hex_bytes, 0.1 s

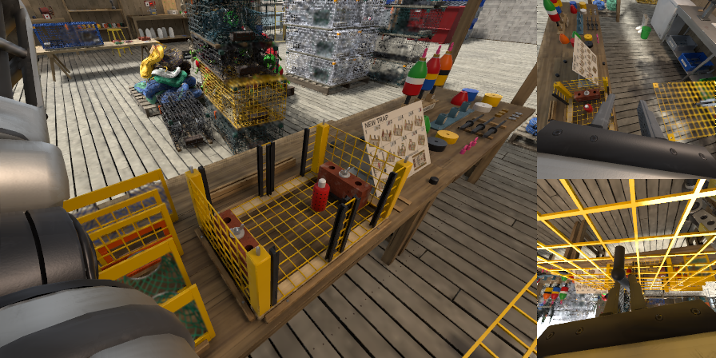R 468 274 -91, -24 69 68, -85 19 -49, 11. L 126 -59 343, 73 65 21, 25 3 -97, 40. Base. Head 40 38. Camera 1351, 0 62 79, 100 0 0

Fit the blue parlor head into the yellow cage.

800800800800800800FF47336F584B8347B77EAA37800800800800800
